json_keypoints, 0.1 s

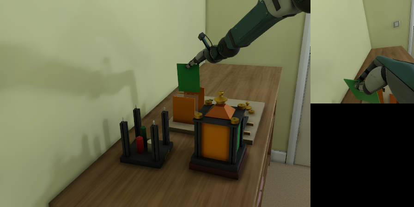R 164 -807 1031, 60 -56 -57, -68 -74 0, 0, tips 15 32 124, 18 46 124, 6 45 64. Base. Camera 664 258 1353, -28 -88 -38, -94 33 -6
{"arm": {"points": [91.3, -740.3, 1100.1, 170.3, -799.7, 1031.3, 156.8, -814.4, 1031.4], "thumb": [15.2, 32.3, 124.4], "index": [17.6, 45.6, 123.6], "middle": [6.3, 44.7, 64.0]}, "base": [0.0, 0.0, 0.000]}

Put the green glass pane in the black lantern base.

{"arm": {"points": [119.9, -740.3, 1135.7, 195.9, -786.5, 1054.6, 183.7, -802.3, 1054.6], "thumb": [17.2, 38.3, 123.4], "index": [17.6, 45.2, 123.7], "middle": [6.3, 43.7, 66.0]}}
